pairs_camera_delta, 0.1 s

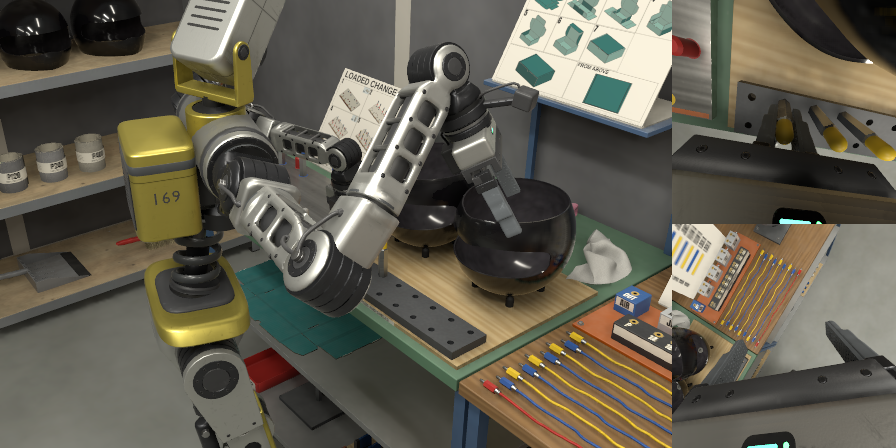R 232 -24 1040, 50 80 32, -19 46 -87, 110. L 38 26 1812, 10 85 52, 60 37 -71, 19. Base. Camera 954, -2 -88 -47

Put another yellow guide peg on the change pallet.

R: position x=+0 y=+0 z=+0 | L: position x=-4 y=-28 z=-9 rotation rx=+0.1 ry=+0.0 rz=-0.1 grip=-19 | base forward=+0 left=+0 turn_left=+0.0
